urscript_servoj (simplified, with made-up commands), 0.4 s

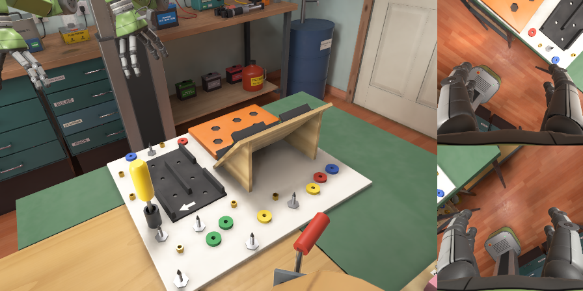R joints 30 -27 91 50 138 122 -132, 471 -423 216, 23 -13 -97, -50 -87 0, 126, tips 18 -74 147, 18 74 147, -18 74 147, -18 -74 147. L joints -37 21 39 58 102 150 -82, 541 -67 216, 20 17 -97, 65 -76 0, 126, tips 18 74 147, 18 -74 147, -18 -74 147, -18 74 147. Torso joints 814. Base. Camera 1431 -251 529, -74 33 -59, 45 89 -7
right: servoj([0.5248, -0.4780, 1.5970, 0.8655, 2.4091, 2.1338, -2.3057])
right: rq_move(0)
right: set_thumb([0.018, -0.074, 0.147])
right: set_index([0.018, 0.074, 0.147])
right: set_middle([-0.018, 0.074, 0.147])
right: set_ring([-0.018, -0.074, 0.147])
left: servoj([-0.6416, 0.3655, 0.6736, 1.0185, 1.7841, 2.6144, -1.4252])
left: rq_move(0)
left: set_thumb([0.018, 0.074, 0.147])
left: set_index([0.018, -0.074, 0.147])
left: set_middle([-0.018, -0.074, 0.147])
left: set_ring([-0.018, 0.074, 0.147])
set_torso([0.814])
set_base([0.000, 0.000, 0.0000])

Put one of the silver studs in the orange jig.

right: servoj([0.5245, -0.4591, 1.5864, 0.8516, 2.4111, 2.1301, -2.3032])
left: servoj([-0.6411, 0.3797, 0.6587, 1.0122, 1.7925, 2.6052, -1.4168])
set_base([0.025, -0.021, 0.0577])
